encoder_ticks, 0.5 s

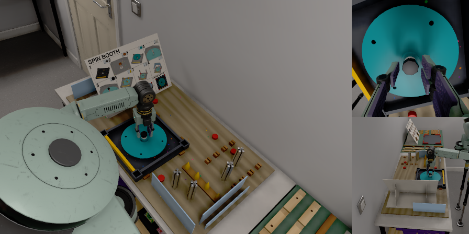R joints -103 111 78 113 67 92 -85, 540 291 85, 0 0 -100, 96 -29 0, 40. Torso joints 611. Base. Camera 108 -318 1023, 48 47 -74, 77 -63 9
871,3307,2938,3333,2807,3095,1077,40,611,0,0,2048

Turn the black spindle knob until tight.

870,3319,2947,3330,2799,3086,691,40,611,0,0,2048
